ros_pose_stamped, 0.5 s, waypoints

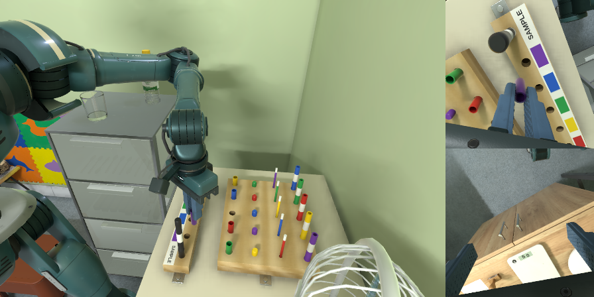R 306 -295 312, 0 0 -100, 0 100 0, 110. L 366 239 63, 1 0 -100, -92 40 -1, 13. Base. Camera 568 -106 483, -31 78 -54, 93 38 2
right_pose: {position: {x: 0.3060, y: -0.2949, z: 0.3120}, orientation: {x: 0.001, y: 1.000, z: 0.000, w: 0.000}}
right_gripper: {position: 0.1100}
left_pose: {position: {x: 0.3655, y: 0.2391, z: 0.0627}, orientation: {x: -0.548, y: 0.837, z: -0.002, w: 0.004}}
left_gripper: {position: 0.0125}
base: {forward: 0.0000, left: 0.0000, turn_left: 0.000}

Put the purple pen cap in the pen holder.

right_pose: {position: {x: 0.3061, y: -0.2947, z: 0.3121}, orientation: {x: 0.001, y: 1.000, z: 0.000, w: 0.000}}
left_pose: {position: {x: 0.3545, y: 0.2231, z: 0.0415}, orientation: {x: -0.548, y: 0.837, z: -0.003, w: 0.002}}
left_gripper: {position: 0.0000}
base: {forward: 0.0000, left: -0.0002, turn_left: 0.000}
